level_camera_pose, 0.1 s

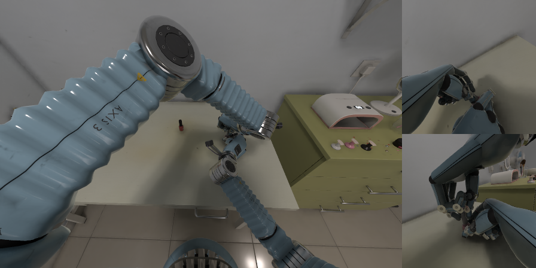R 129 488 416, -37 64 67, 83 -9 55, 0, tips 18 73 128, 16 107 128, 6 64 80, -10 64 58, -22 63 51. L 126 443 422, 0 100 0, 36 0 -93, 10, tips 17 -74 127, 26 -101 128, 7 -101 127, -10 -63 71, -21 -60 63. Camera 510, 0 74 67, 100 0 0
R532622354463564567583491555000t500500500i500500500m500500500r500500500l500500500 L532611355500600500536500407010t500500500i500500500m500500500r500500500l500500500

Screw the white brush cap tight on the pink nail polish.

R532622354463564567583491555001t499517493i503479494m501500495l501500500 L532611356500600500536500407011t499504501i500505500m500505500l501501499
